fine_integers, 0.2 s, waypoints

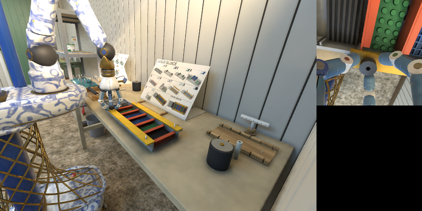R 272 -242 66, 1 -1 -100, -32 -95 1, 32, tips 0 -24 146, 21 12 147, -21 12 147. Base. Camera 27 -889 348, 60 71 -38, 77 -63 4
27234,-24209,6569,30924,-5031,125,3222,0,-2402,14628,2095,1206,14663,-2080,1222,14651,0,0,0

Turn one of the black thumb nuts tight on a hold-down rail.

27204,-24205,6565,31254,2160,21,3204,0,-2352,14624,2046,1215,14656,-2155,1179,14649,-7,13,0
